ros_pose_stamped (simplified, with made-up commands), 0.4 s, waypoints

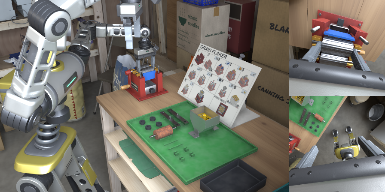R 339 39 506, 0 0 -100, 0 -100 0, 110. L 258 628 147, 0 0 -100, -77 -64 -1, 78. Base. Camera 564 -904 817, -18 86 -48, 98 18 -5
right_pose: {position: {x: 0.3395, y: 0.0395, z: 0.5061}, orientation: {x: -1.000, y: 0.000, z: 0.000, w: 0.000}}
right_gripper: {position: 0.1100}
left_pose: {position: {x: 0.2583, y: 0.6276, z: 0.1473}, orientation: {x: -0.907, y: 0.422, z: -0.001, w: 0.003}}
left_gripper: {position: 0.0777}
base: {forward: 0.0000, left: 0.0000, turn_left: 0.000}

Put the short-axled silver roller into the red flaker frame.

right_pose: {position: {x: 0.3393, y: 0.0387, z: 0.5063}, orientation: {x: -1.000, y: 0.000, z: 0.000, w: 0.001}}
left_pose: {position: {x: 0.2582, y: 0.6277, z: 0.1473}, orientation: {x: -0.907, y: 0.422, z: -0.001, w: 0.002}}
left_gripper: {position: 0.0957}
